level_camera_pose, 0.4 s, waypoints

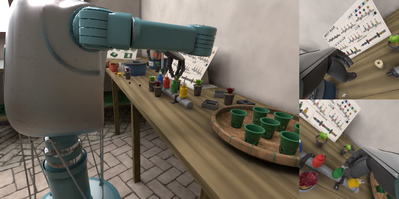R 129 186 878, 0 100 0, 97 0 26, 4, tips 16 36 124, 24 54 125, 6 57 125. L 22 144 1195, 0 100 0, -81 0 -59, 26, tips 15 -27 124, 24 -67 125, 7 -67 125. Base. Camera 1078, 0 34 94, 100 -1 0
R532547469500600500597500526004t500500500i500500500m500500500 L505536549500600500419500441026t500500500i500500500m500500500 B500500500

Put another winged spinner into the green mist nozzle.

R532548469500600500597500526000t500503500i499499499m500498499 L502539554501600500419500441028m500499500
